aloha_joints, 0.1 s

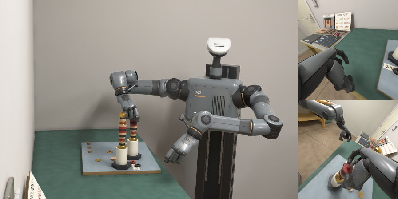R joints 33 85 -15 115 108 -71 -1, 522 -259 196, -15 13 -98, 73 68 -3, 16, tips 17 24 108, 26 68 109, 6 45 64, -14 43 57. L joints 60 40 -55 94 53 -60 69, 670 -1 90, -8 -42 -90, -100 5 7, 23, tips 17 -19 108, 26 -73 109, 6 -44 75, -13 -40 66. Torso joints 616. Camera 2174 550 648, -90 -40 -18, -41 91 4
[1.040, 0.706, -0.958, 1.641, 0.931, -1.056, 1.204, 0.24, 0.017, -0.019, 0.108, 0.026, -0.073, 0.109, 0.006, -0.044, 0.075, -0.013, -0.040, 0.066, 0.582, 1.483, -0.260, 2.013, 1.892, -1.239, -0.023, 0.17, 0.017, 0.024, 0.108, 0.026, 0.068, 0.109, 0.006, 0.045, 0.064, -0.014, 0.043, 0.057, 0.616]

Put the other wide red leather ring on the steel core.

[1.040, 0.706, -0.958, 1.641, 0.931, -1.055, 1.204, 0.24, 0.017, -0.019, 0.107, 0.026, -0.072, 0.109, 0.006, -0.044, 0.074, -0.013, -0.040, 0.066, 0.583, 1.482, -0.261, 2.012, 1.891, -1.239, -0.023, 0.17, 0.017, 0.023, 0.108, 0.026, 0.069, 0.109, 0.006, 0.045, 0.064, -0.014, 0.043, 0.057, 0.616]
